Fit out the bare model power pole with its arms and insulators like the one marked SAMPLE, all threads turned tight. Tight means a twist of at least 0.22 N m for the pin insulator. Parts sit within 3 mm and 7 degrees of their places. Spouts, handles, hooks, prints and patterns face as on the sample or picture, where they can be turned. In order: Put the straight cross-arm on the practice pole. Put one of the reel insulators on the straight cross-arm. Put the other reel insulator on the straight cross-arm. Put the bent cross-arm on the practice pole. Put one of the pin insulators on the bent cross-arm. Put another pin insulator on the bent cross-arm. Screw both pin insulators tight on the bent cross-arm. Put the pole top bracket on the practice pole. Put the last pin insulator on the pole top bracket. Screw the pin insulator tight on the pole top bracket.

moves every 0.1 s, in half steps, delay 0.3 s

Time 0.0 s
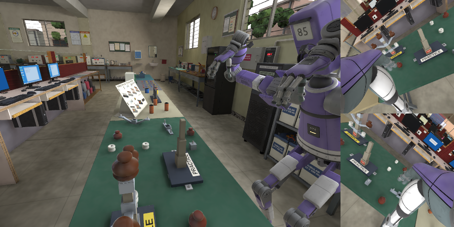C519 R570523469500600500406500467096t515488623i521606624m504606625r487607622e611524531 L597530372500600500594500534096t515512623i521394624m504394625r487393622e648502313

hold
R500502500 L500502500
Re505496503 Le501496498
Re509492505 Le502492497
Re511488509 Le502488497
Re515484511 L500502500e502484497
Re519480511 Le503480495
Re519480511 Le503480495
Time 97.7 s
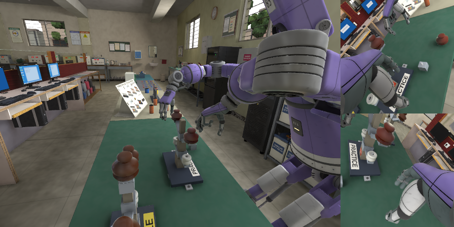C519 R498576453500600500450500413066t515506625i524587625m507587625r490541565e574516504 L544574402500600500590500456063t515492624i523414626m506414625r490460566e549503318

L478534545499464502500e489532579
L477536547499464502500e493536579
L475532550502464501500e498536575
Re500496500 L476534549502464501500e503552567
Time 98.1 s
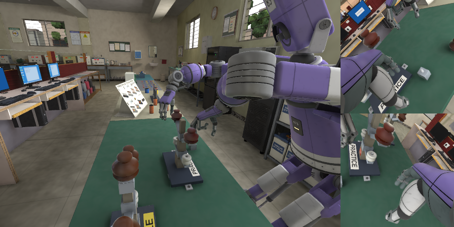C519 R498577452500600500450500413066t515506625i524587625m507587625r490541565e574515504 L540582412501600500598499482063t515492624i523414626m506414625r490460566e543510337

L477532547499464502500e508568562
L479530544499468502500e514574556
L484528535500474500500e515566541
L490516522502484501500e513544526
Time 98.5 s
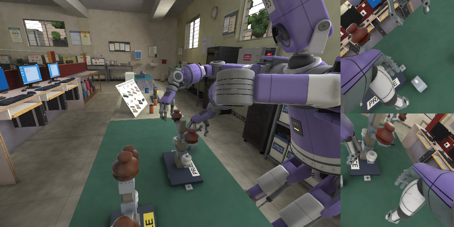C519 R498576452500600500450500413066t515506625i524587625m507587625r490541565e574516504 L535589423500600500600500510063t515492624i523414626m506414625r490460566e543519353

R500500500 L495508509502492501500e506520513
hold
L500500500
hold
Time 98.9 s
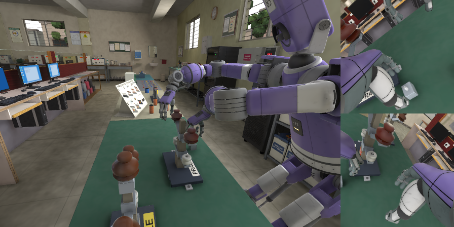C519 R498576453500600500450500413066t515506625i524587625m507587625r490541565e574515504 L532594429500600500597500526063t515492624i523414626m506414625r490460566e546532362

L500500500
R503502502 L500504500t500497500i500501499m500503500
R522510510500496500500 L498524499t500495500i500503499m500505500e504526500
R542520520500492500500 L500546500t500495500i500504500e511550497
R562530529500488500500 L500554500t499495500i500505500m500505500e515558497
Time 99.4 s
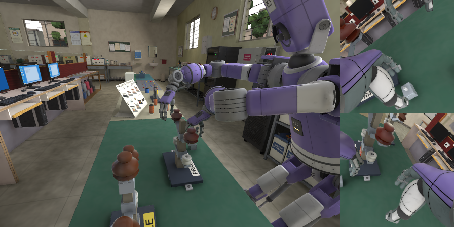C519 R498576453500600500450500413066t515506625i524587625m507587625r490541565e574515504 L532594430500600500596500526063t515492624i523414626m506414625r490460566e546532363

R574536536498488499500 L500550500t499496500i500505500m500505500e517554498
R581542540498486499500 L500540500t500496500i500505500m500505500e514544499
R577538538500486500500 L500522500t500496500i500505500m500505500e510528499
R578538536501486498500 L500510500t500496500i500505500m500505500
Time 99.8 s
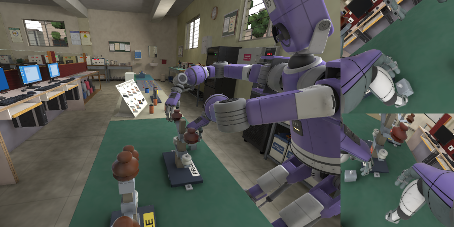C519 R508581457500600500456500410066t515506625i524587625m507588625r490541565e580517509 L532603429500600500596500526052t515487624i523419625m506420625r490460566e548541362

R575536534500488500500 Lt500496500i500505500m500505500
R564532530500490500500 Lt500496500i500504500m500505500
R549524524499492497500 Lt500496500i500504500m500505500
R523512511 Lt500496500i500504500m500505500
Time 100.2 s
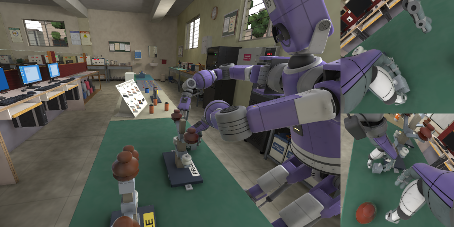C519 R525590466500600500465500406066t515506625i524587625m507588625r490541565e595520515 L532608429500600500596500526041t515482624i523425625m506426625r490460566e550547362

R507504504500498500500 Lt500496500i500504500m501505500
Lt500496500i500504500m501505500
Lt500501500i500504500m500499500
Li500504500
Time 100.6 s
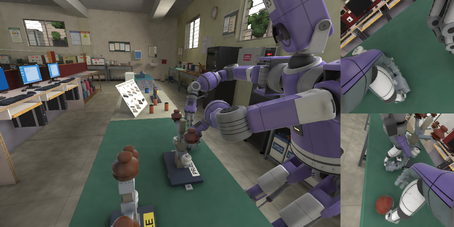C519 R534594469500600500469500405066t515506625i524587625m507588625r490541565e603521518 L532608429500600500596500526032t515478624i523430625m506432625r490460566e550547362

Lt500495499i500501500m500503499
Lt501487498i500502499m500507498r500500498
L500496500t502481496i499505498m500510497r500500497
L500478500500506500500t502481495i499507498e499500495
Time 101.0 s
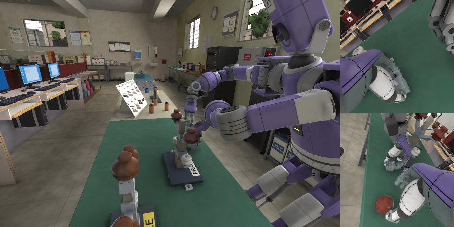C519 R534594470500600500469500405066t515506625i524587625m507588625r490541565e603521518 L532608429500600500596500526032t515480625i523434625m506432625r490460566e550547362

L500456500500514500500i499508498m499510497r500500497e497500485
L500440500500524500500t501483496r500500497e493494475
L500432500500532500500
L498432499500536500500r500500497e479456469
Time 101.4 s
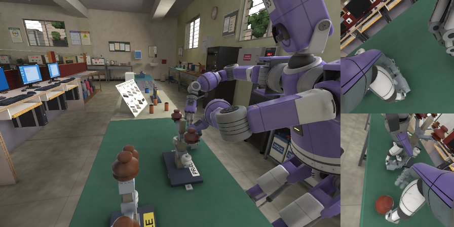C519 R534594470500600500469500405066t515506625i524587625m507588625r490541565e603521518 L532605430500600500597500523028t516476624i523433625m507433625r490459563e550547361

L500434500500536500500e478446471
L500432500500538500500e481446468
L500430500500538500500t500482496r500499498
L499432497500536500500
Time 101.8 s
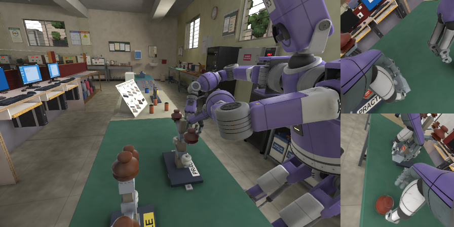C519 R534594470500600500469500405066t515506625i524587625m507588625r490541565e603521518 L532591429500600500600500500028t516476624i523433625m506434626r490459559e547542355

L498432496500536500500
L495434493500536500500r500499499
L494434487500536500500e496458456
L490436478500536500500
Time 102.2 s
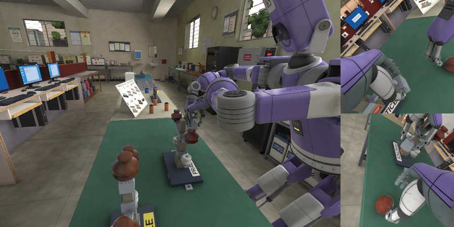C519 R534594470500600500469500405066t515506625i524587625m507588625r490541565e603521518 L532576429499600500596501473028t515476624i523433625m506434626r490458557e544532348

L487442471499536497500e503480451
L482446464501536498500
L478454457500536500500
L477460452500536500500
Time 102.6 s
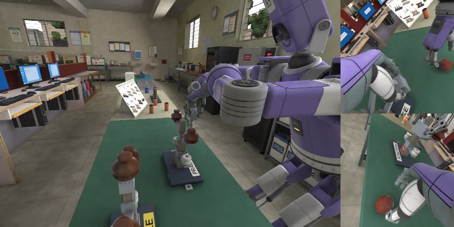C519 R534594470500600500469500405066t515506625i524587625m507588625r490541565e603521518 L530562426499600500585501448028t515476624i523433625m506434626r490458556e543524339

L475466448500536500500
L472474444500536500500
L470478443500536500500
L471482442500538500500
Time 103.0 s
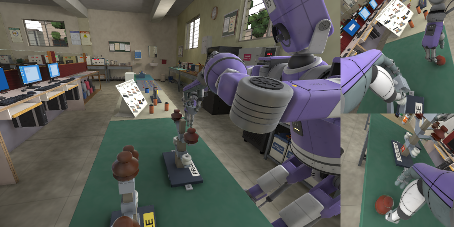C519 R534594470500600500469500405066t515506625i524587625m507588625r490541565e603521518 L525552416500600500568500427028t515476624i523433625m506434626r490458556e545521326

L471484442498538499500
L470484441498538499500
L470488443500536500500
L477500452500530500500
